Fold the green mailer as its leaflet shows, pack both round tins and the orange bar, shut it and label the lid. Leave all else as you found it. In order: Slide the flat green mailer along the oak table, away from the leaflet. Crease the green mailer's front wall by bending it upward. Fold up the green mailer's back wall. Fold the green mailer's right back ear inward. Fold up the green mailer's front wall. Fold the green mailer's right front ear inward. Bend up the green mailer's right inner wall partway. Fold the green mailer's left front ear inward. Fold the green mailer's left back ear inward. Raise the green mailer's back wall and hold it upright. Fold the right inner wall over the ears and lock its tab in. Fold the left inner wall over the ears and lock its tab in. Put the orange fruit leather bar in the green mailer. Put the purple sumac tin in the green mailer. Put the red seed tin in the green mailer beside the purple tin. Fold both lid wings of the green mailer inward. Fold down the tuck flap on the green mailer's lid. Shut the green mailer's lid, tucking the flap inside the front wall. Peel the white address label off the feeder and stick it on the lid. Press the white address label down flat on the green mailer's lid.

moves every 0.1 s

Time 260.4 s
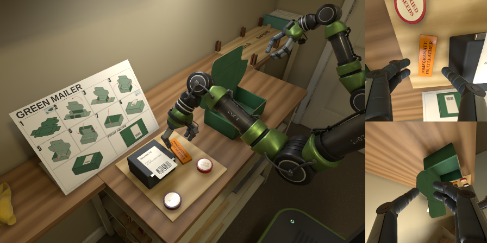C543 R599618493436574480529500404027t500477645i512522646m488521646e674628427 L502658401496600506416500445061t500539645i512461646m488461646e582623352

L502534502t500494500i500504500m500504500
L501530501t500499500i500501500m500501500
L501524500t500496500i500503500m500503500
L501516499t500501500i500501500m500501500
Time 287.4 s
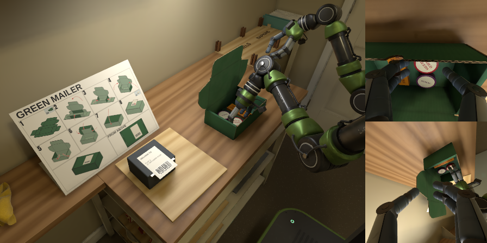C543 R599618493436574480529500404027t500477645i512522646m488521646e674628427 L561664439491598515426504433065t500542645i512459647m488460647e602625360

L502444497514502514500
L502453497512502512500
L501469498508501508500
hold
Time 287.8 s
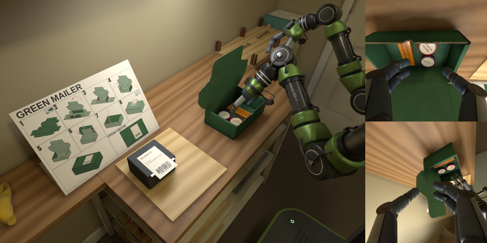C543 R599618493436574480529500404027t500477645i512522646m488521646e674628427 L562646439478593530424503435065t500542645i512459647m488460647e605626355

hold
hold
hold
R503494500500493499500 L489488487499511491500t500495501i500504500m500504500
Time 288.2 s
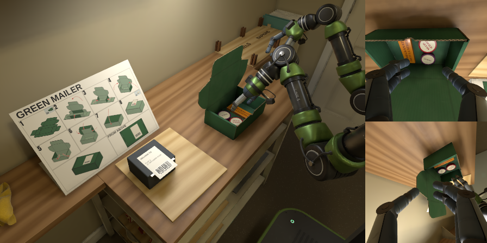C543 R599618493436574480529500404027t500477645i512522646m488521646e674628427 L562645439477592531424503435065t500542645i512459647m488460647e605626355

R504489502500485499500 L476477476499523483500t500488501i500512500m500512500
R499487504500480499500 L464467468501533478500t500488500i500512500
R491490505500478499500 L459464466504538479500t500488500i500512500m500512500
R481496505500480500500 L456465469509541483500t500495500i500504500m500504500
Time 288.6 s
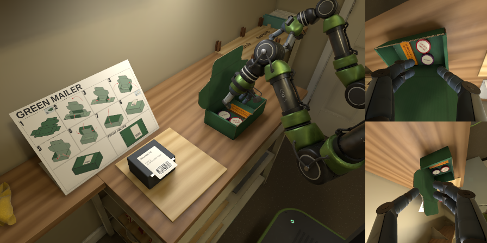C543 R599615494442575469546499411027t500477645i512522646m488521646e671626435 L553637432506594533411520460042t500530646i512470647m488471647e598626354

R475500505500483500500 L455466473513542487500t500495499i500503499m500504499
R472504503500486501500 L454469480517542492500t500497500i500504500m500504500
R471506502500488501500 L453471487521541498500t500495500i500505500m500505500
R470507502500490501500 L452476496525539504500m500505500
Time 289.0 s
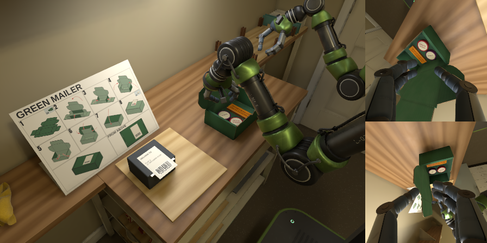C543 R590616496448575459561499421027t500477645i512522646m488521646e666623442 L539627425534586538406534508032t500525645i512475647m488476647e586624353

R470507502501491501500 L452480503528536510500t500498500i500501500m500502500
R470508503501492502500 L452483509530531516500t500495499i500504499m500504499
R472508502501493502500 L455485512530526520500t500499500i500502500m500501500
R480505501500495501500 L467489510523516516500t500501500
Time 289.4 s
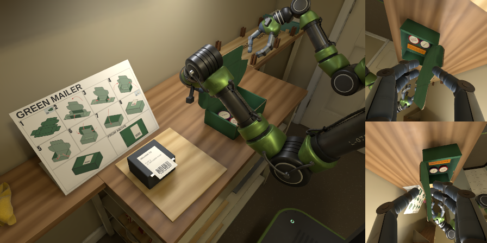C543 R580619497451574454569501427027t500477645i512522646m488521646e661620446 L523621428540577549414512550024t500520645i512479646m488479646e577622350

Lt500502500
L494497502506503504500
hold
hold
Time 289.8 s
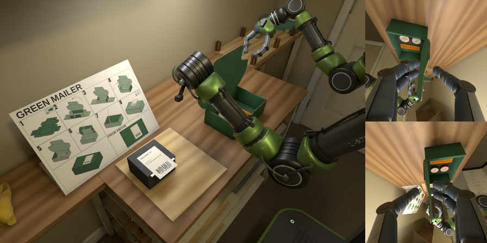C543 R578620497452574453570501429027t500477645i512522646m488521646e659619447 L519620429538574556418499557026t500522645i512479647m488479647e576621349

hold
R496507495t500504500i500495500m500496500 L505508506500501500500t500496500i500505500m500505500
R492514490501501501500 L508515512500502500500
R489520486 L511521517500503501500t500496500i500505500m500505500
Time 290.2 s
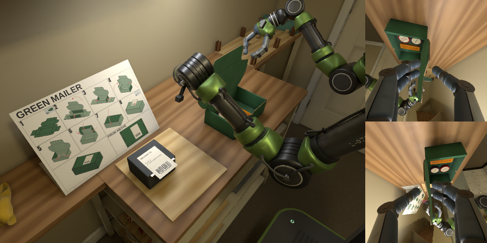C543 R576622496452574453570501429022t500480645i512519646m488519646e660620446 L520622431538574555418499558021t500520645i512482647m488482647e577622349

R489521485501501501500t500504500i500495500m500496500 L512522518501503501500t500496500i500505500m500505500
R490518487t500504500i500495500m500496500 L510518514t500496500i500505500m500505500
R493513490i500495500 L508513510t500496500i500505500m500505500
R496508494500501500500t500504500i500495500m500496500 L505507505t500496500i500505500m500505500
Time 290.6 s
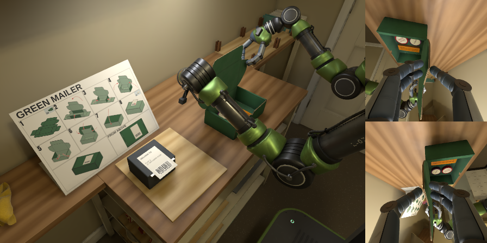C543 R573628492451574454570502428013t500484645i512514647m488515646e660622442 L523628436539574555420498560011t500515645i512487647m488487647e580623349

R498505495500502500500t500504500i500495500m500496500 L504504502500497500500t500496500i500505500m500505500
R500502496500507500500t500504500i500495500 L505501499500489500500t500496500i500505500m500505500
R503500495500513501500t500504500i500495500m500496500 L508500496500480500500t500496500i500505500m500505500
R506499492500523501500t500504500i500495500m500496500 L511499494501471500500t500498501i500505500m500505500
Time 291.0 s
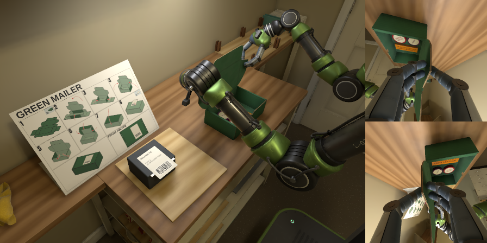C543 R572629491449574456567502426005t500488645i512509647m488512646e662623439 L524629437536574557416498555003t500512645i512492647m488492647e583624348

R508500489500532501500t500504500i500496500m500496500 L513500493501466500500t500493497i500506497m500506497
R508500487500537501500t500499500m500496500 L516500494501463500500t500484491i500511494m500513493
R508500485500538501500t500508496i500494497m500495497 L517501495502462500500t500476486i500515491m500518490
R507500484500537502500t500517491i500488493m500488494 L518500496503464500500t500478487i500513493
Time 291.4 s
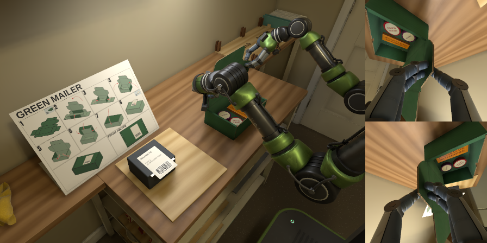C543 R574629488436574479533502406001t500488646i512504646m488508646e669628427 L528629435509574567401498516000t500510645i512497645m488493646e596628342

R506500483500535502500t500525486i500484491m500484492 L517500498503466499500t500478488m500519491
R504500483499532502500 L517499499503469498500
R502500483498529502500i500487493 L517499501503471497500
R500500483497527503500i500486493 L517500501505474497500
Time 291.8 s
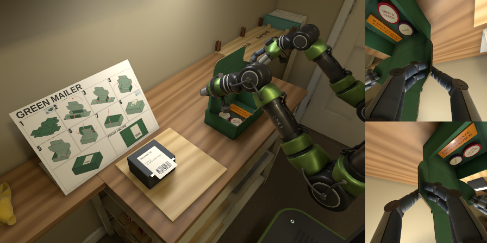C543 R576630484431572503497501400000t500490644i512503645m488507645e674630418 L532630434486572568402500480000t500510644i512497645m488494646e603630338

R499500483496525503500 L517502502507476497500
R500502483496523506500 L518504501511479498500
R501503483497520509500 L519505500513481499500
R502504482498518512500 L519507498515483500500i500515492m500516491
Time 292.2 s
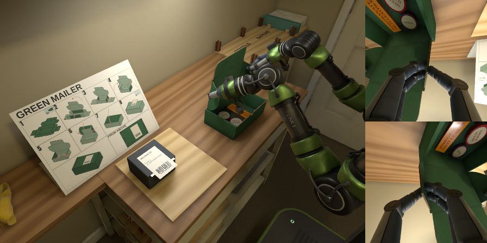C543 R576630479430569519471496404000t500491644i512503645m488507645e677630414 L537630434471565570410506457000t500509644i512496645m488495646e607630335

R502505482498517514500 L519508498516485502500
R503506482500515515500 L518510496517489505500
R504508483502512516500 L518513494517493509500
R506510483505508516500 L517516491517497513500t500480489i500518491
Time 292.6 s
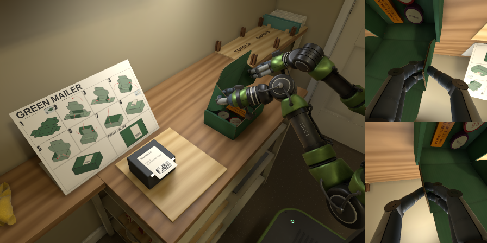C543 R577632474425558531456490411000t500491644i512504646m488507645e685631410 L542633433457551575417511445000t500509644i512494645m488495646e612631326

R508512484507505517500t500521489i500484491m500486493 L517519490518499516500
R510514485511503518500 L516522489517501517500
R511517486513501519500 L515523490516502517500
R512519487515499518500 L513523491514503517500
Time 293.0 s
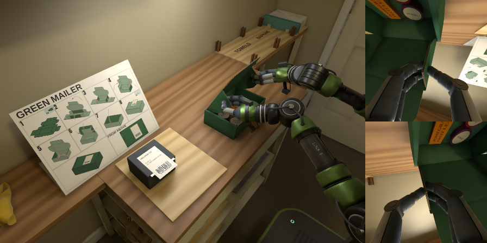C543 R580636470418539541452491413000t500491644i512504646m488507645e698630405 L546637430449527582416506446000t500509643i512494645m488495646e616629312

R511519488515498517500 L512522492512503515500
R510518490515498516500 L509516495509503511500
R508517491513498514500i500481490 L505510497
R506512493509498509500 L503505499502501503500
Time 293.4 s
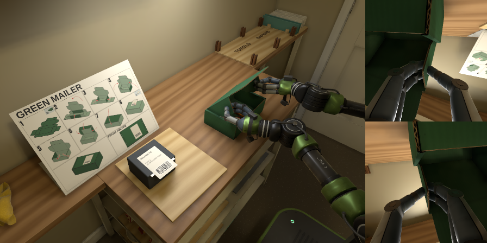C543 R583641468412519545454497411000t500492644i512505646m488506645e707628403 L548642428449512585415501448000t500508643i512494645m488495646e617628307

R503507495505498505500
hold
hold
Lt500481490
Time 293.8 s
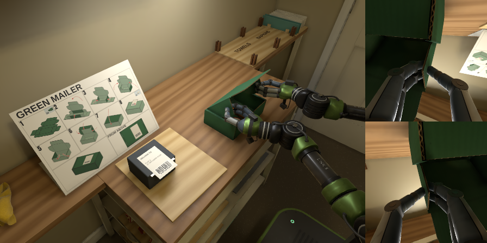C543 R584643466411511544456499410000t500492644i512505646m488506645e709627403 L549643427449511585414500448000t500508643i512494646m488495646e617628307

hold
Lt500490496i500510496m500508496
L501499500t500499500i500501500m500501500
Lt500501500i500499500m500499500
L501499499t500502500i500497500m500497500
L502499499t500503499i500496499m500496499
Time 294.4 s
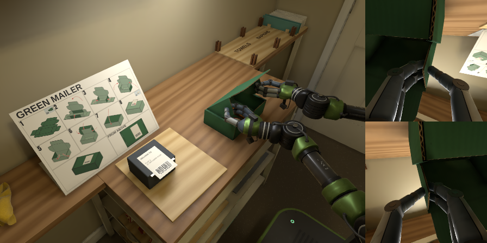C543 R584643466411511544456499410000t500492644i512505646m488506645e709627403 L549643427449511585414500448001t500511644i512493646m488493646e617628306

Lt500508500i500490500m500489500
Rt500519490i500480489m500487493 L504499497t500519500i500482500m500481500
L506499494t500528501i500477501m500478501
L511497484498499498500t500530501i500472501m500475501
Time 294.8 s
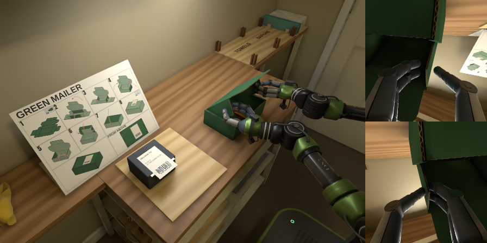C543 R584643466411511544456499410000t500492644i512505646m488506645e708627403 L550642426449511585414500448034t500529645i512477646m488477646e617628305

L518492470496497495500t500523500i500474500m500474500
L509486459490492488500t500511500i500482500
L488481454481487479500t500504500
L465481461475485469500
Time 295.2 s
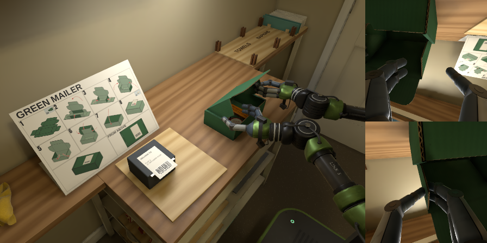C543 R584643466411511544456499410000t500492644i512505646m488506645e708627403 L551639415444524579419504442080t500550645i512453647m488453647e618626298

L452486473472488461500
L447493491473495456500
L444498509476502453500
L444501525482510452500
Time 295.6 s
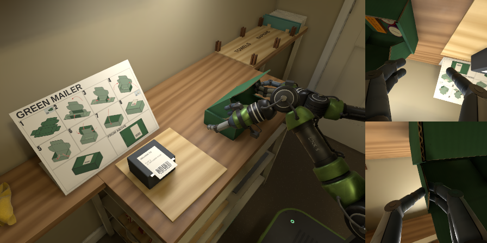C543 R584643466411511544456499410000t500492644i512505646m488506645e708627403 L538638409454563562430516431081t500550645i512452647m488452646e614630322

L446502537488517452500
Ri500479488 L452503545495523454500
L461504549502527456500
L475505550509531461500
